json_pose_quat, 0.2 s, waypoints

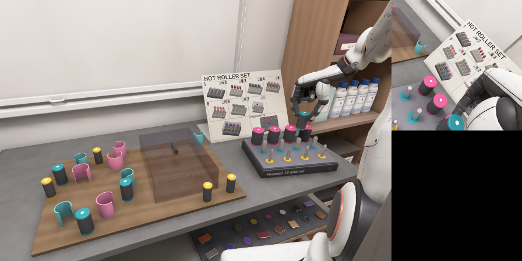R 611 -222 193, 0 1 -100, 82 57 1, 15, tips 22 42 176, 22 92 178, 10 64 89, -15 60 80, -31 59 73. Base. Camera -115 283 540, 87 -12 -47, -13 -99 2
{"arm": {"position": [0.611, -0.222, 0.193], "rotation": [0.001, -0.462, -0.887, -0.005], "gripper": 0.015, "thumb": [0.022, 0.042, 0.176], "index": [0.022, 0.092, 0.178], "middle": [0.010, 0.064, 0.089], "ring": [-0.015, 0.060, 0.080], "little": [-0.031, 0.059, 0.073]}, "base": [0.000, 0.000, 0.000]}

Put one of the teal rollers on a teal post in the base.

{"arm": {"position": [0.606, -0.274, 0.185], "rotation": [0.002, -0.463, -0.886, 0.000], "gripper": 0.000, "thumb": [0.023, 0.056, 0.173], "index": [0.024, 0.078, 0.174], "little": [-0.030, 0.059, 0.073]}}
